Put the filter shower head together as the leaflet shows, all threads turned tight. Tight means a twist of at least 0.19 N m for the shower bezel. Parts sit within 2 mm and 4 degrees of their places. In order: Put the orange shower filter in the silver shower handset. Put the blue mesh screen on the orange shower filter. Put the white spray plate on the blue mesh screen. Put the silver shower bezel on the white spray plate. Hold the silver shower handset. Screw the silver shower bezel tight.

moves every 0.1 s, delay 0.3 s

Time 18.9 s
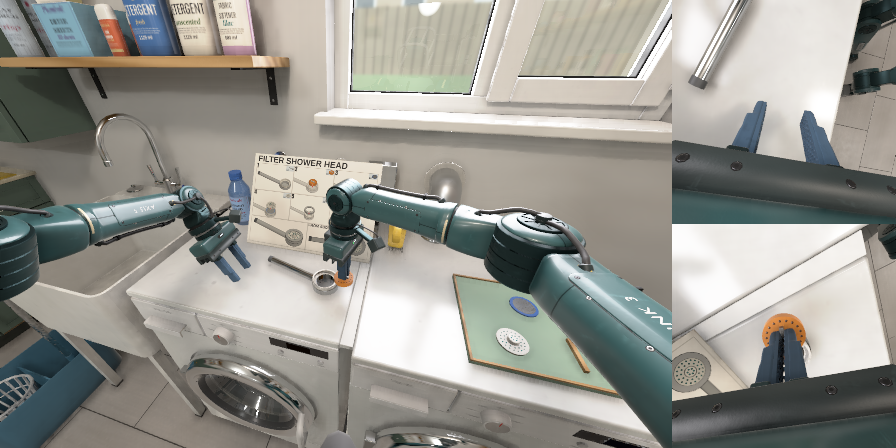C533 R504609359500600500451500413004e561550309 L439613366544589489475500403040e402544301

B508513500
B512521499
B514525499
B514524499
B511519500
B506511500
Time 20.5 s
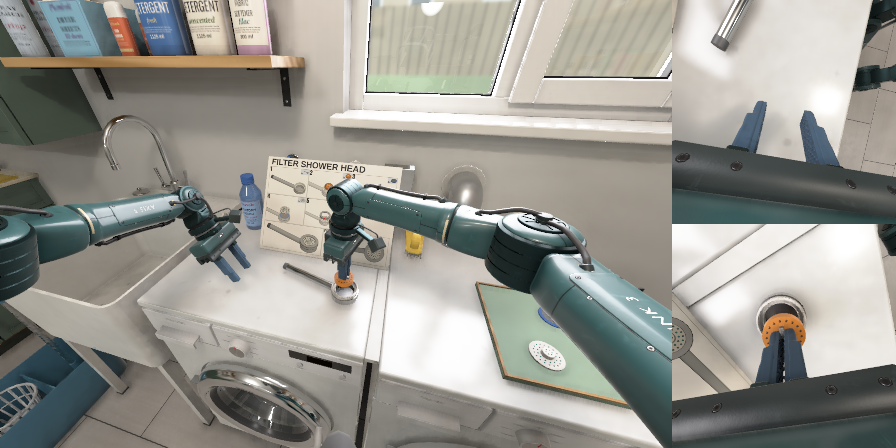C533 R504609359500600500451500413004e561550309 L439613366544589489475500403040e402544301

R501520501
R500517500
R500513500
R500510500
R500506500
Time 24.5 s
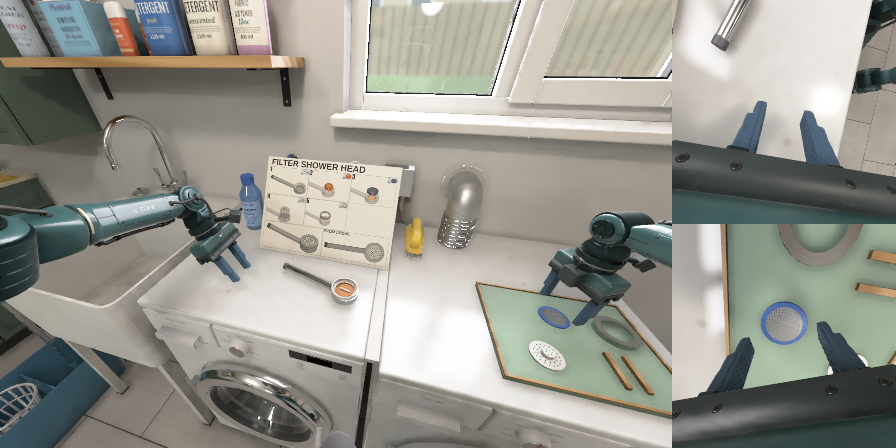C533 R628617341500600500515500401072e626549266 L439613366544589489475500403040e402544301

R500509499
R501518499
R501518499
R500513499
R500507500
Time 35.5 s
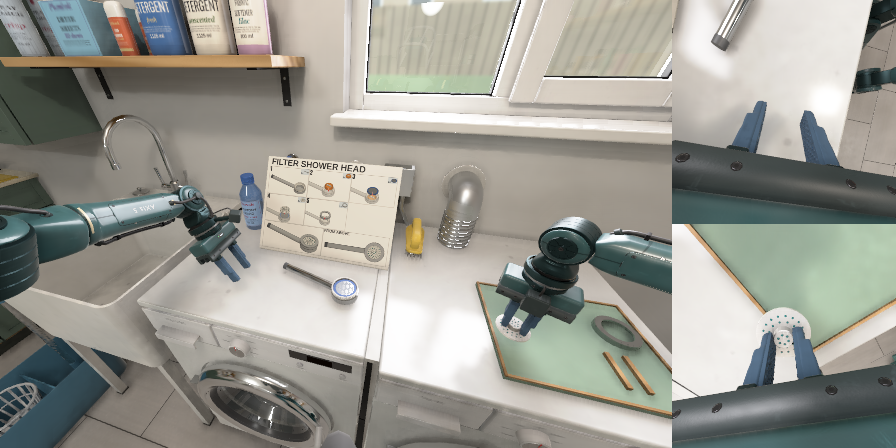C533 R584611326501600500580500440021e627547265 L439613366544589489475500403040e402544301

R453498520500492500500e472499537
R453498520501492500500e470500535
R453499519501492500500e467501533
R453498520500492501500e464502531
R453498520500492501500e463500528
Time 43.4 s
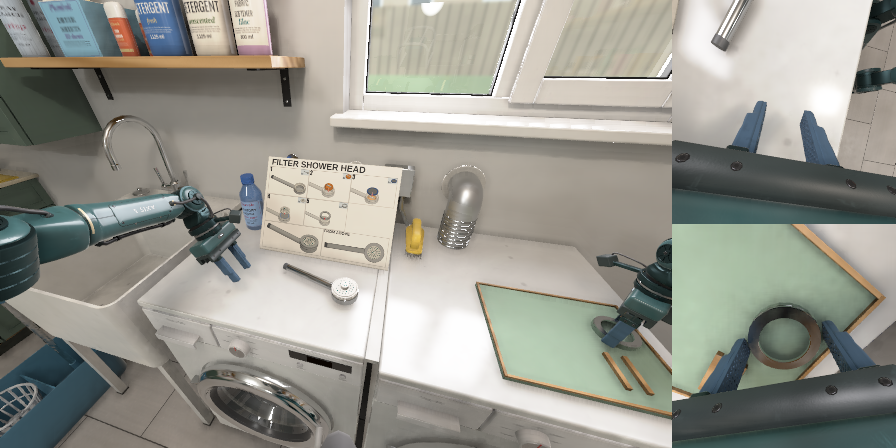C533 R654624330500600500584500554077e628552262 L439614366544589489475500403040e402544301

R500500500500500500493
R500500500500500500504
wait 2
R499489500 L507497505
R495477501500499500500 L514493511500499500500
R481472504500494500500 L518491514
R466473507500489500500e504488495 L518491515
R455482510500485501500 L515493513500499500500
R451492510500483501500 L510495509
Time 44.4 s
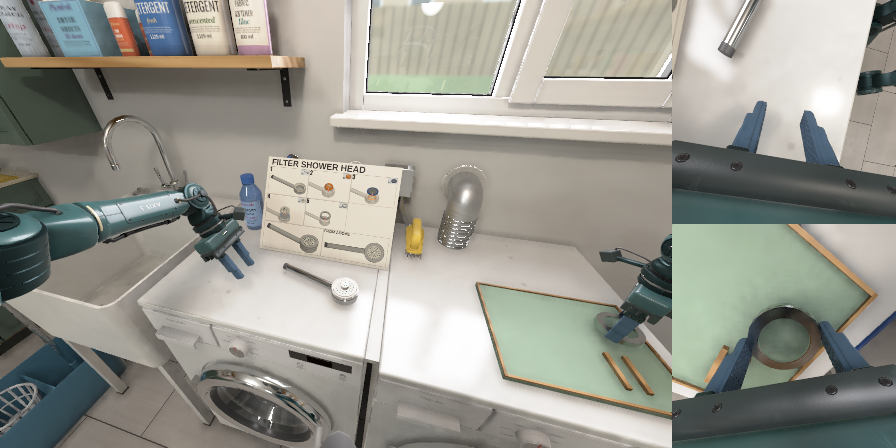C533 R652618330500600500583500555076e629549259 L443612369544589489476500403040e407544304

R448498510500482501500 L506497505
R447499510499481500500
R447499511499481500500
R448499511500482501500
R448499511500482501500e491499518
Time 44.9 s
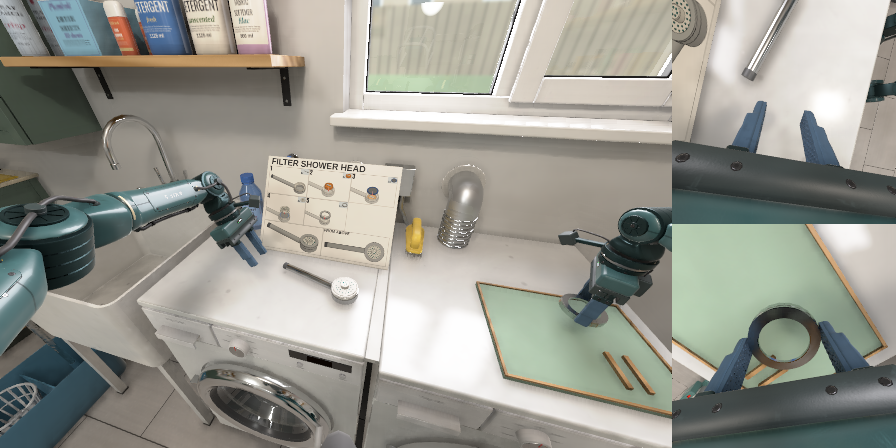C533 R627611335500600500563500578076e628547261 L449608374544589489477500403040e414545307

R448499511500482501500e489496521
R448499511500482500500
R448499511500482500500
R448499510500482501500
R448499510500481501500
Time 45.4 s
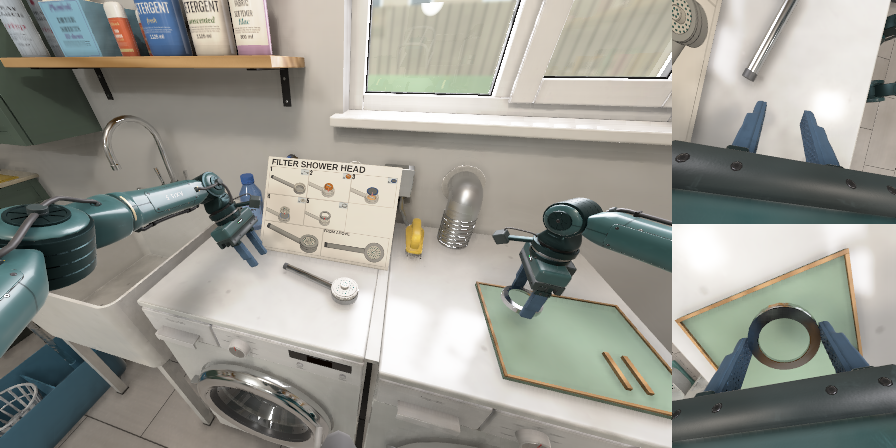C533 R598610342500600500531500595076e622547273 L449608374544589490477500403040e414545307

R448498511500482500500
R448498511500482500500
R449499510500482501500e473499525
R448499510501482501500e469499526
R448499511501482500500e466500525
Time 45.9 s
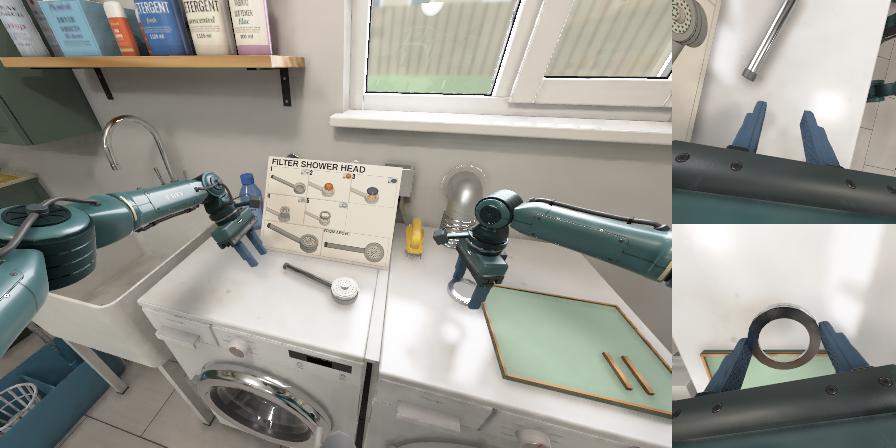C533 R568609348500600500496500600076e610548288 L449608374544589489477500403040e414545307

R448499511500482500500e463499524
R448498511500482500500
R448498511500481501500
R448499510501481501500
R449499510501482500500
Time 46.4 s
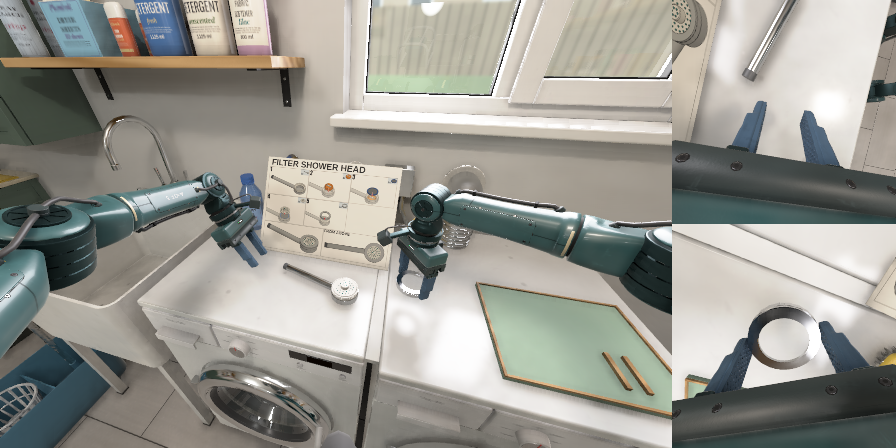C533 R539608354500600500462500592076e590547302 L449608374544589489477500403040e414545306

R449499511500482500500
R449500510500482500500e447499508
R454502509501482501500e452498504
R463504508501482501500
R475508506501482500500
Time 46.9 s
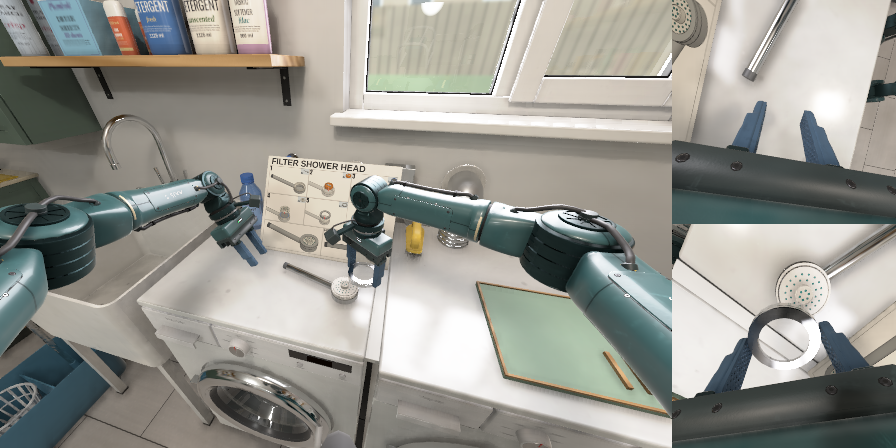C533 R511608360500600499432501573076e563549309 L449608374544589489477500403040e414544307

R486509503501483500500
R495506502500490500500
R499502501500497501500
hold
hold
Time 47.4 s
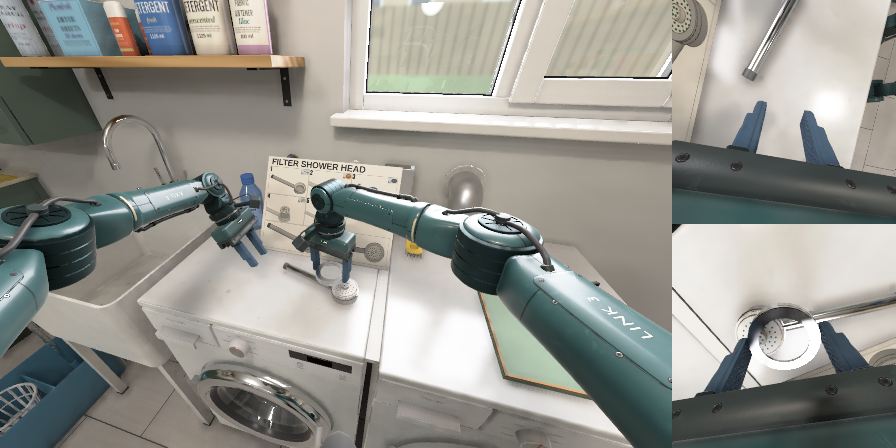C533 R496612363500600500412500547076e548551309 L449608374544589489477500403040e414545307

hold
B500504495
B499510486
R500500500500500499500 B498517476
B498524468
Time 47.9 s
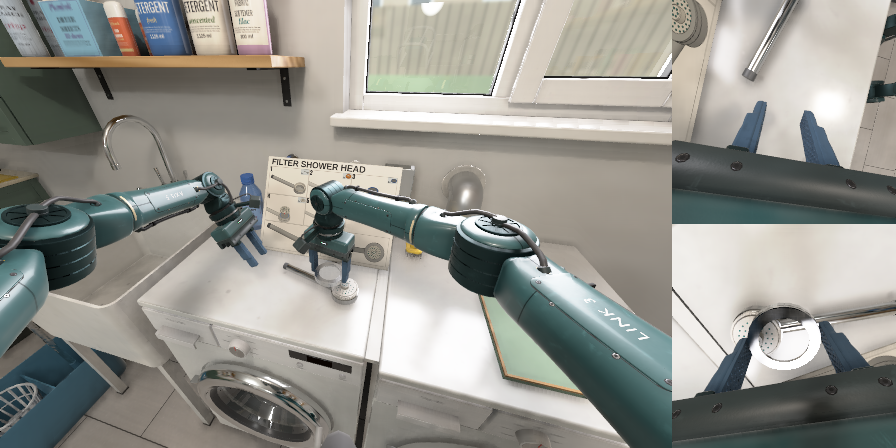C533 R495612363499600500411499546076e548551309 L449608374544589489477500403040e414545307

B499529462
B499531458
B498532456
B498531457
B498528461
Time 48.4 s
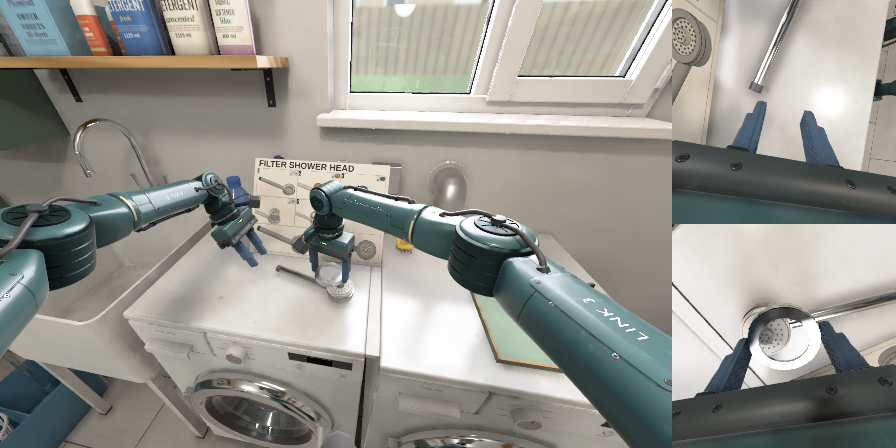C533 R496612363500600500411500546076e548551308 L449608374544589489477500403040e414545308

B499524467
B499519474
R500500500 B499513483
B500505493
hold
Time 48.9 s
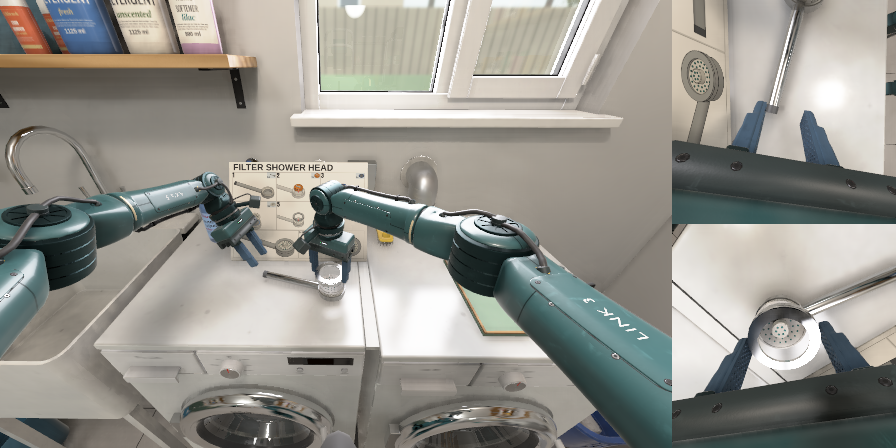C533 R496612363500600500411500546076e548551309 L449608374544589489477500403040e414545307

hold
hold
hold
hold
hold
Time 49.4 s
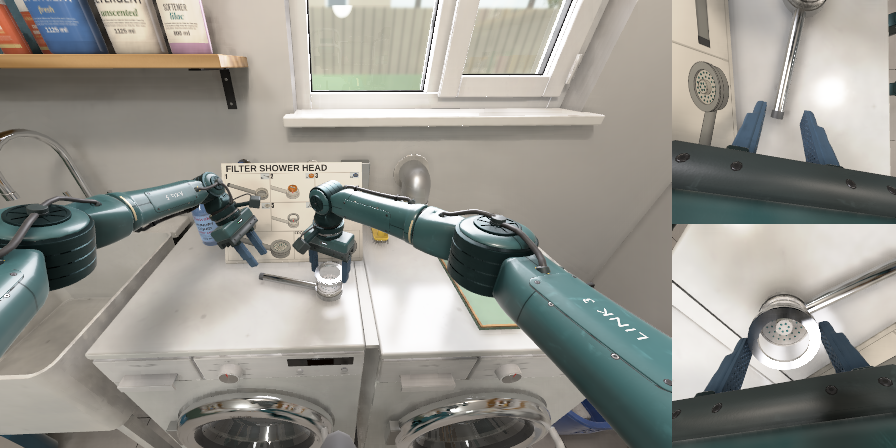C533 R495612363500600500411500546076e548551309 L449608374544589489477500403040e414545306

R499507499 L503512500
R498514498 L506524499500501500500
R499516499 L509531499
R500513500 L509531500
R500509500 L507525499500501500500
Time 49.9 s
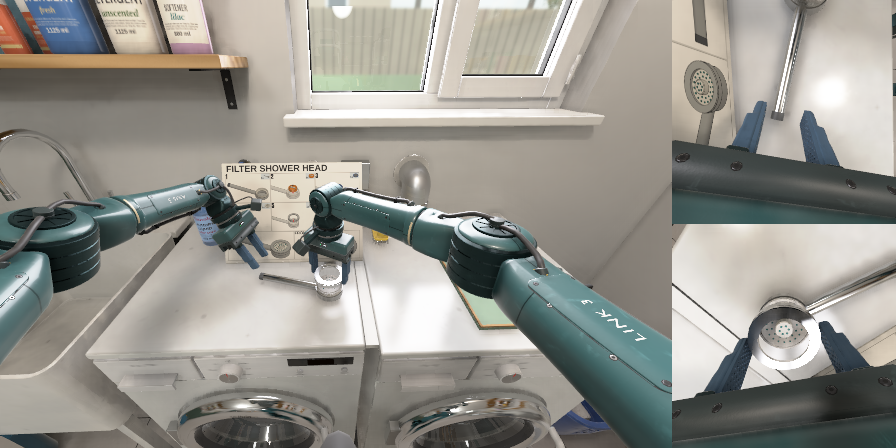C533 R495615362500600500411500546076e547552309 L450614373544589489476500403040e416548307

R500506500 L504516499501501500460
L502508500
L500503500500500500500
hold
hold
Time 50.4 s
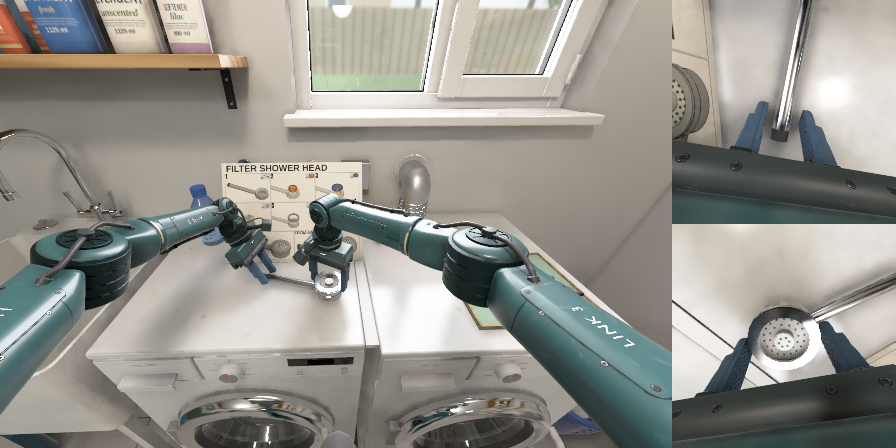C533 R495619362500600500411500546076e547555308 L453625373544589489475500403023e420555308

hold
hold
R500502500500522500500
R500502500500545500500
R500502500500552500500e500500500
R500502500500553500500
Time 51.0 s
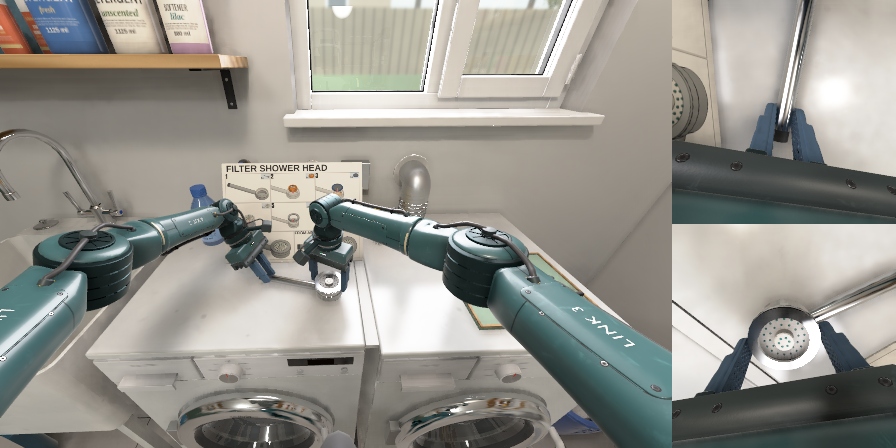C533 R495619362500600500418500557076e547555308 L453625373544589489475500403019e420555308

R501502499500553500500
R501502499500553500500
R501502500500553500500e500499501
R500502500500553499500
R500502500500553499500
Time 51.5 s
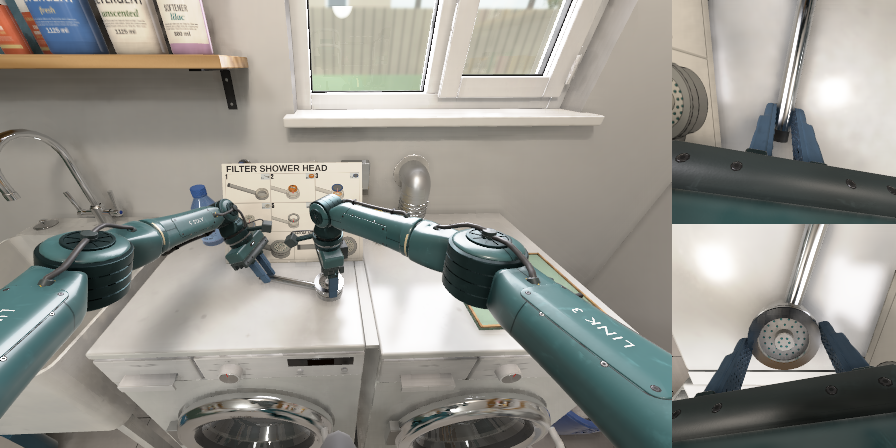C533 R495619362500600500494500600076e547556308 L453625373544589489475500403019e420555308

R500502500500553500500
R501502500500553500500
R500502500500552500500e499499501
R500502500500553500500
R500502500500553500500
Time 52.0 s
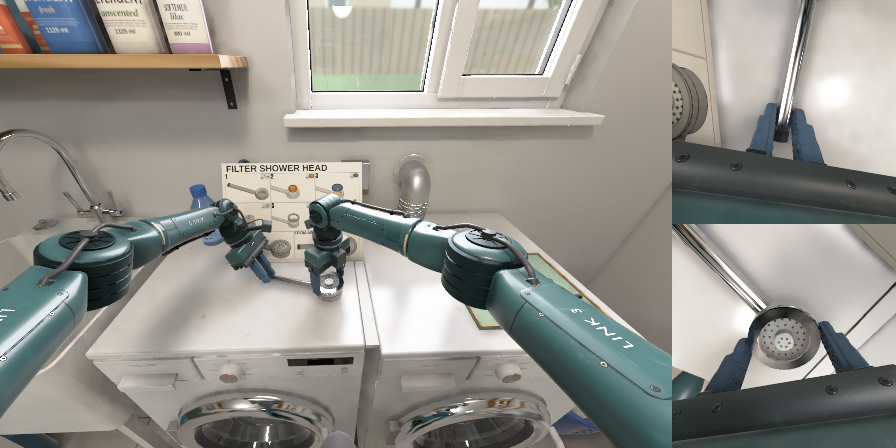C533 R495619362500600500581500559076e547556308 L453625373544589489475500403019e420555308

R500502500500553499500
R500502500500553499500
R500502500500553499500e500498499
R500502499500553499500
R500502499500553499500
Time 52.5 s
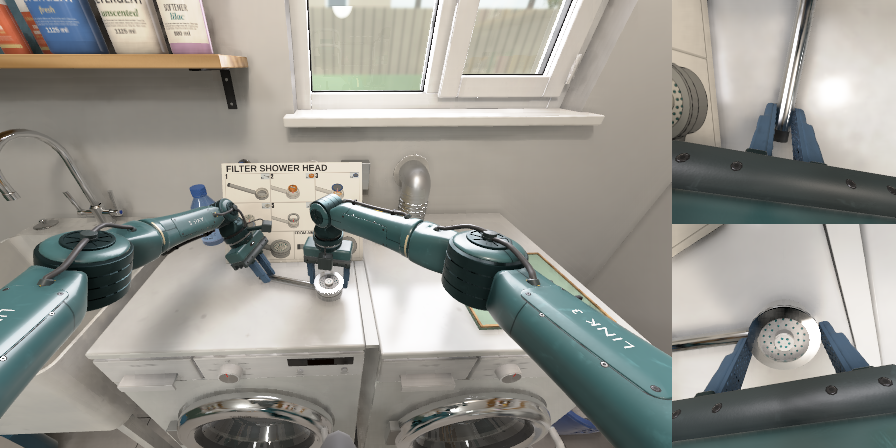C533 R495619362500600500593500463076e547556308 L453625373544589489475500403019e420555308

R500502499499553500500
R500502500499552500500
R500502500500553500500e500500500
R500502500500553500500 L501500500
R500502500499549500500
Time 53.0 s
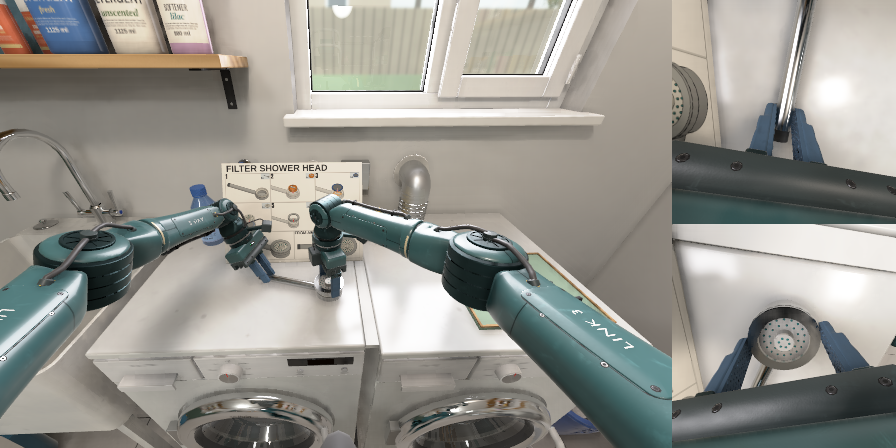C533 R495619362500600500519500402076e547557308 L453625373544589489475500403019e420555308

R500501500500531500500
R500501500500511500500
hold
hold
R500501500500500500512
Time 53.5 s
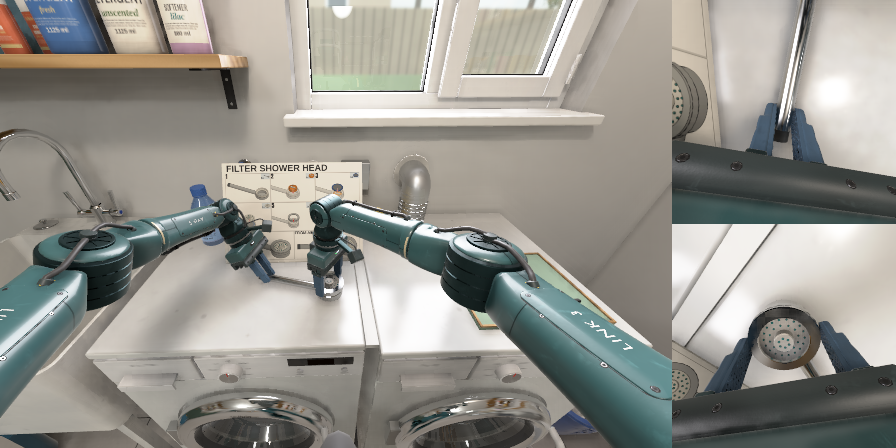C533 R495619362500600500445500417076e547557308 L453625373544589489475500403019e420555308

hold
R500501500
hold
R500500500500488500500
R500500500500466500500
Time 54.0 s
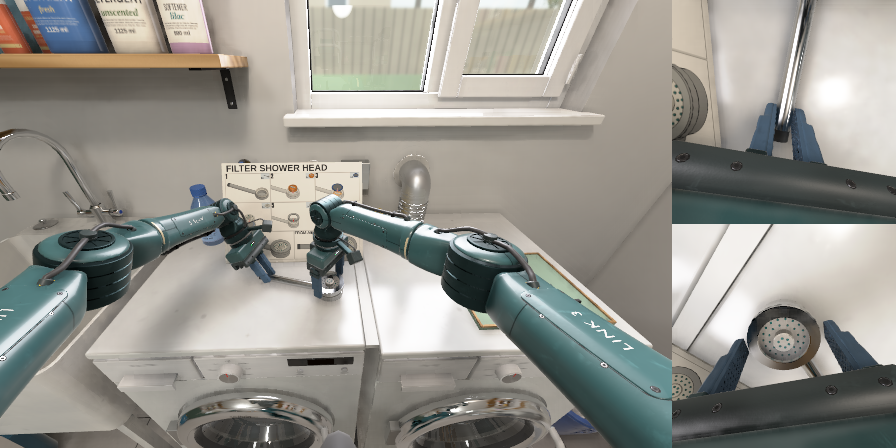C533 R495620362500600500445500417088e547557308 L454625373544589489475500403019e420555308

R500500500499451500500e499497499
R500500499499447500500
R500499500500446501500
R500500500500446501500
R500500500500446500500e500498500
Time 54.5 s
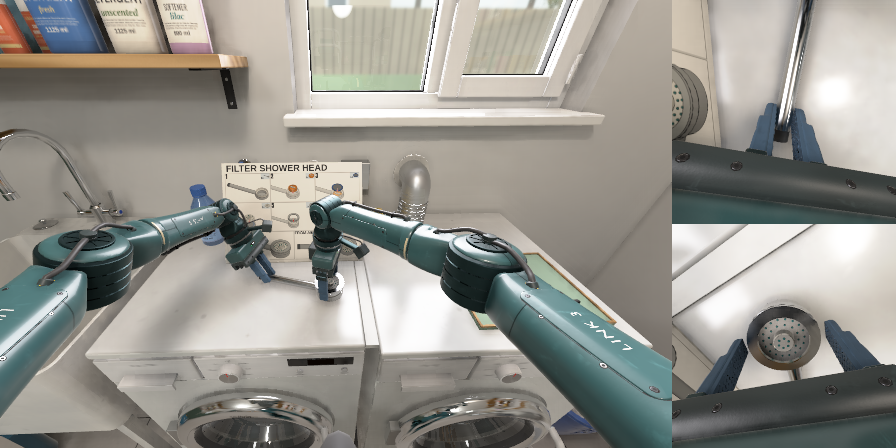C533 R495620362500600500496500400088e546557308 L454625373544589489475500403019e420555308

R500500500500446500500
R500500500500445500500
R500500500500446500500e499496501
R500500500500446500500
R500500500500447501500
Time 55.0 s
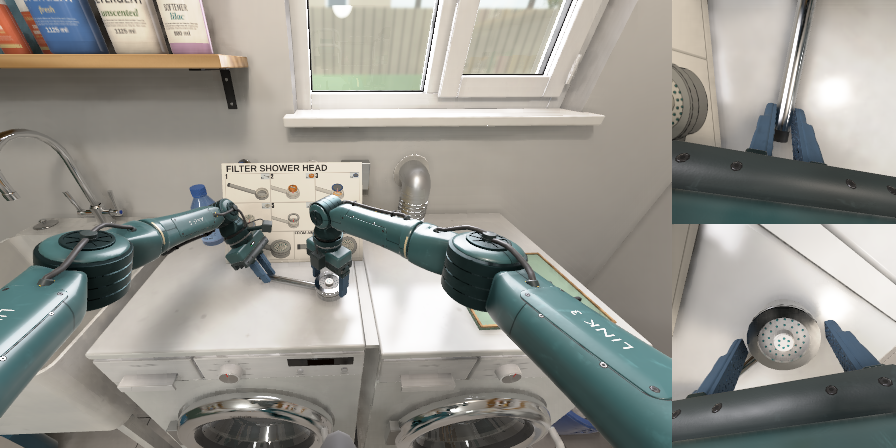C533 R495620362500600500584500446088e547557308 L454625373544589489475500403019e420555308

R500501500499446500500
R500500500499446500500
R499500500500446500500
R500500500500446501500e500497501
R500500500500446501500
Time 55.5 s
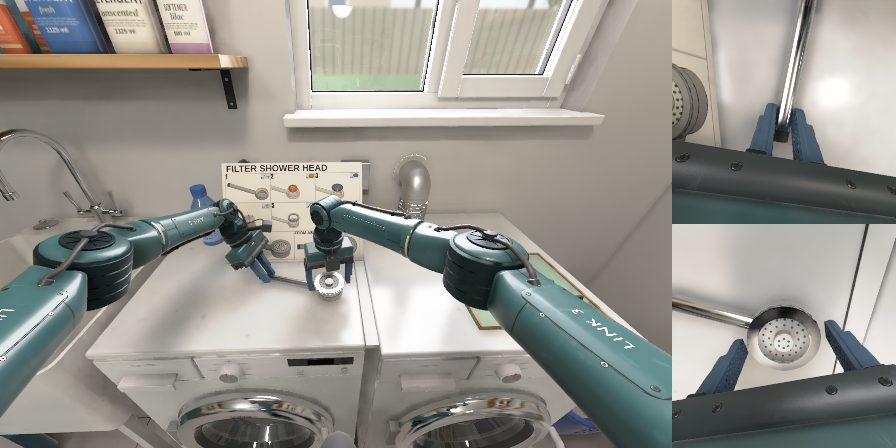C533 R495620362500600500589500545088e546556308 L453625373544589489475500403019e420555308

R501499501500446500500
R500500500500446500500
R500500500500446500500
R500501500500447500500e500497500
R500500500500446501500
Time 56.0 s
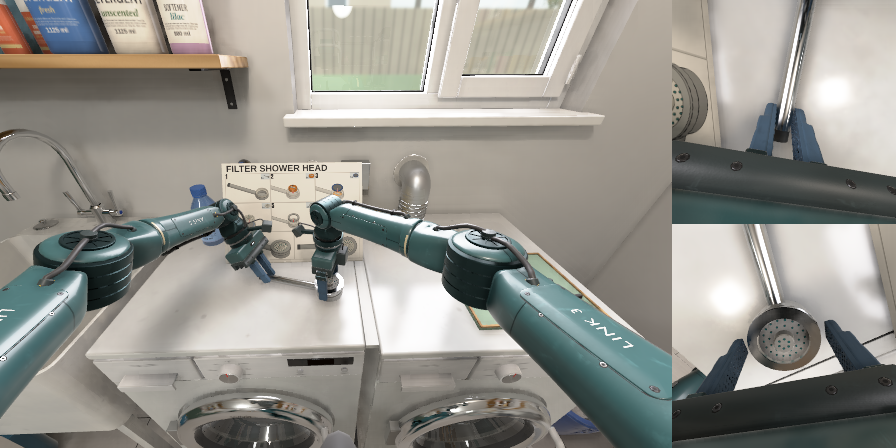C533 R495620362500600500506500600088e546556308 L453625373544589489475500403019e420555308

R500500500500447501500
R501500500500448500500
R500500500500460500485
R499500500500479500500
hold
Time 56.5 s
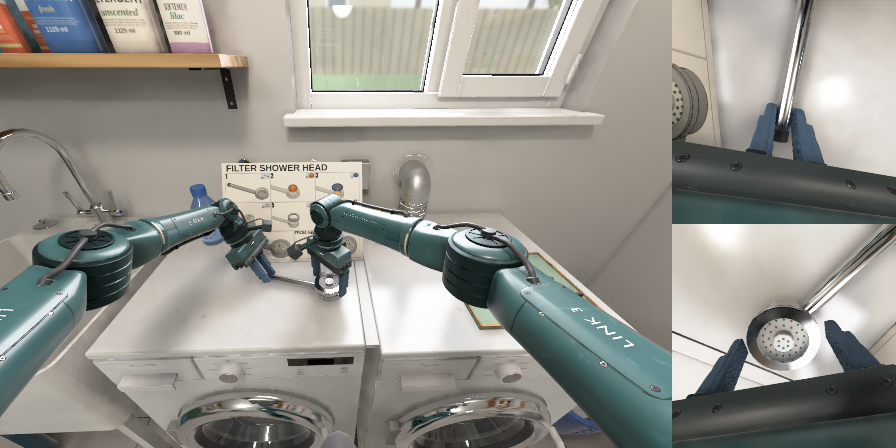C533 R495620362500600500418500557088e547555308 L453625373544589489475500403019e420555308

R500500500
R500500500500500500495
hold
hold
hold
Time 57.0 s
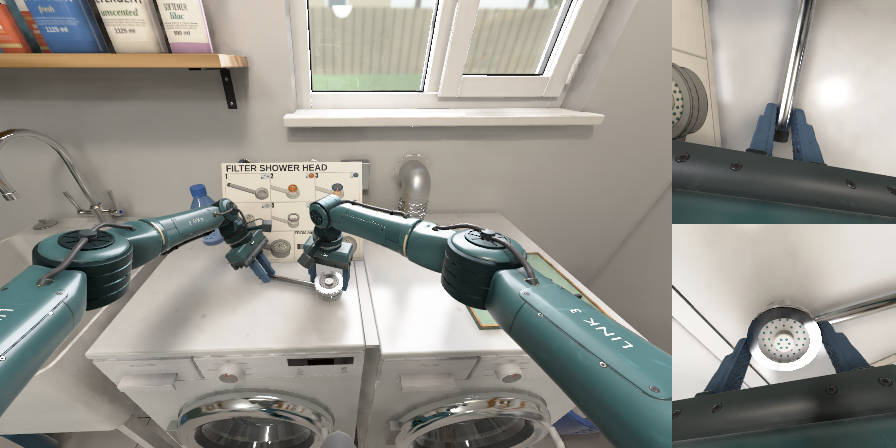C533 R495620362500600500405500532076e546556308 L453625373544589489475500403019e420555308

hold
R500500500500523500500e501497500
R500500500500546500500
R500500500500554500500
R500500500500554499500
R500500500500554499500e498498500
R500500500500554499500
R500500499500554500500
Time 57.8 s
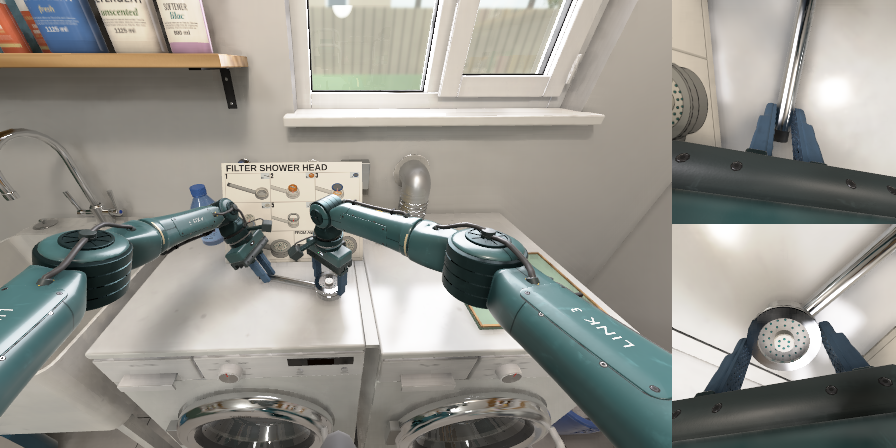C533 R495620362500600500444500583076e547556308 L453625373544589489475500403019e420555308

R500500499500554500500
R500500500500555500500e499498501
R500500500500555500500
R500500500500554500500
R500500500500554499500
